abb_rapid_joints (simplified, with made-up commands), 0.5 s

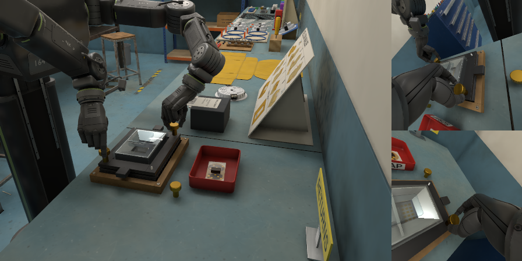R joints 115 23 -135 129 67 -81 154, 421 -151 77, 0 0 -100, 69 -73 0, 11, tips 14 24 104, 13 56 105, 6 38 53, -9 36 47, -18 35 43. L joints 88 26 -102 76 129 -70 -87, 499 47 77, 0 -1 -100, 58 81 0, 11, tips 11 -24 104, 12 -57 105, 6 -38 52, -8 -34 48, -18 -34 43. Torso joints 662. Base. Camera 929 -600 473, -43 77 -47, 87 49 -1
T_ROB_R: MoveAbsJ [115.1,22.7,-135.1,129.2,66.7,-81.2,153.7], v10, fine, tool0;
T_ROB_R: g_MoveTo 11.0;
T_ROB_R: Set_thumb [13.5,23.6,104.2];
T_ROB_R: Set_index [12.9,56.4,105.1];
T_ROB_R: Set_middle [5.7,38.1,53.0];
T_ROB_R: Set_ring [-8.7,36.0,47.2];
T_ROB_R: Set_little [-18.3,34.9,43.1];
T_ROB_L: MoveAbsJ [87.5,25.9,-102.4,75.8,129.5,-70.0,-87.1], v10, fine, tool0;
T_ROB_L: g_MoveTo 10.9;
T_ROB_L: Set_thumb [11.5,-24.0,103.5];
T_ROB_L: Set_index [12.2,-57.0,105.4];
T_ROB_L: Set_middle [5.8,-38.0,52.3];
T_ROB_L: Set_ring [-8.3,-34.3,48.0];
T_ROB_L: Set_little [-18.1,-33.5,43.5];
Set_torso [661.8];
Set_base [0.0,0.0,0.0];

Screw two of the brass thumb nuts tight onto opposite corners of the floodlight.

T_ROB_R: MoveAbsJ [120.4,29.9,-143.8,136.8,44.2,-66.3,133.2], v80, fine, tool0;
T_ROB_R: g_MoveTo 14.0;
T_ROB_R: Set_thumb [13.8,20.9,104.4];
T_ROB_R: Set_index [12.7,58.4,105.5];
T_ROB_R: Set_ring [-9.1,35.5,46.6];
T_ROB_R: Set_little [-18.0,34.9,43.2];
T_ROB_L: MoveAbsJ [92.6,34.5,-109.2,92.4,120.5,-44.7,-51.4], v150, fine, tool0;
T_ROB_L: g_MoveTo 13.8;
T_ROB_L: Set_thumb [11.3,-22.6,103.8];
T_ROB_L: Set_index [12.3,-59.5,105.5];
T_ROB_L: Set_middle [5.8,-38.0,52.2];
T_ROB_L: Set_ring [-8.3,-33.5,47.8];
T_ROB_L: Set_little [-18.1,-32.8,43.4];
Set_base [0.1,0.0,0.0];
